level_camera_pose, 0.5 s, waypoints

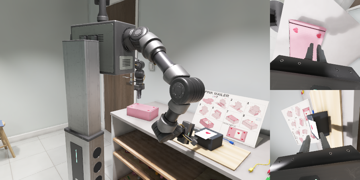R 349 435 865, 78 34 53, -28 94 -19, 33. L 46 391 1467, 1 100 2, 54 -2 84, 13. Base. Camera 542, 0 22 98, 100 -2 0
R587609466578534553472594481033 L511598617501600502554498584013 B500500500

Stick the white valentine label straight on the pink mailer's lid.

R594612470
